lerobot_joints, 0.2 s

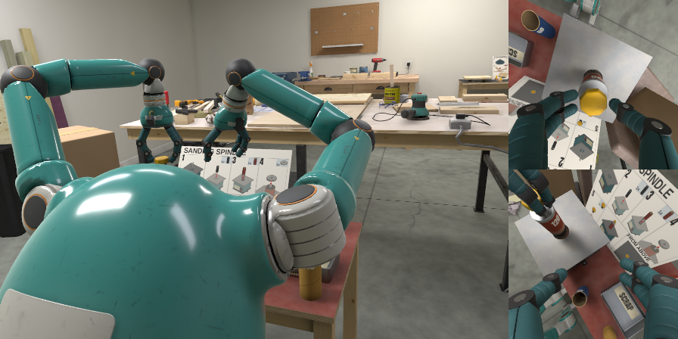R joints 126 36 -47 97 87 -95 120, 484 98 1024, 24 40 -89, 86 -51 0, 76, tips 0 -47 146, 12 46 147, -12 46 147. L joints 9 141 37 97 -46 88 146, 462 283 1010, 1 1 -100, -36 93 1, 45, tips 0 32 146, 12 -30 146, -12 -31 147. Torso joints 324. Base. Camera -422 -381 1279, 88 38 -29, 38 -92 -6
{"right_j1.pos": 125.6, "right_j2.pos": 35.9, "right_j3.pos": -46.8, "right_j4.pos": 97.1, "right_j5.pos": 87.2, "right_j6.pos": -95.2, "right_j7.pos": 119.9, "right_grip.pos": 60, "right_thumb_x.pos": 0.0, "right_thumb_y.pos": -46.6, "right_thumb_z.pos": 145.7, "right_index_x.pos": 11.5, "right_index_y.pos": 46.0, "right_index_z.pos": 146.9, "right_middle_x.pos": -11.5, "right_middle_y.pos": 46.0, "right_middle_z.pos": 146.9, "left_j1.pos": 9.2, "left_j2.pos": 140.6, "left_j3.pos": 36.5, "left_j4.pos": 97.1, "left_j5.pos": -46.5, "left_j6.pos": 87.7, "left_j7.pos": 145.9, "left_grip.pos": 35, "left_thumb_x.pos": 0.0, "left_thumb_y.pos": 31.6, "left_thumb_z.pos": 145.6, "left_index_x.pos": 11.5, "left_index_y.pos": -29.6, "left_index_z.pos": 146.3, "left_middle_x.pos": -11.5, "left_middle_y.pos": -30.6, "left_middle_z.pos": 146.6, "t1.pos": 323.5, "forward.pos": 0.0, "left.pos": 0.0, "turn_left.pos": 0.0}

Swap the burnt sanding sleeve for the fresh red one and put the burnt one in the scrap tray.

{"right_j1.pos": 125.5, "right_j2.pos": 35.9, "right_j3.pos": -46.8, "right_j4.pos": 97.1, "right_j5.pos": 87.1, "right_j6.pos": -95.2, "right_j7.pos": 119.9, "right_grip.pos": 60, "right_thumb_x.pos": 0.0, "right_thumb_y.pos": -46.9, "right_thumb_z.pos": 145.6, "right_index_x.pos": 11.5, "right_index_y.pos": 46.5, "right_index_z.pos": 146.8, "right_middle_x.pos": -11.5, "right_middle_y.pos": 46.5, "right_middle_z.pos": 146.8, "left_j1.pos": 5.3, "left_j2.pos": 138.7, "left_j3.pos": 42.1, "left_j4.pos": 96.8, "left_j5.pos": -48.7, "left_j6.pos": 89.9, "left_j7.pos": 122.0, "left_grip.pos": 36, "left_thumb_x.pos": 0.0, "left_thumb_y.pos": 31.1, "left_thumb_z.pos": 145.5, "left_index_x.pos": 11.5, "left_index_y.pos": -29.8, "left_index_z.pos": 146.2, "left_middle_x.pos": -11.5, "left_middle_y.pos": -31.0, "left_middle_z.pos": 146.6, "t1.pos": 324.2, "forward.pos": -0.1, "left.pos": -0.1, "turn_left.pos": 0.0}
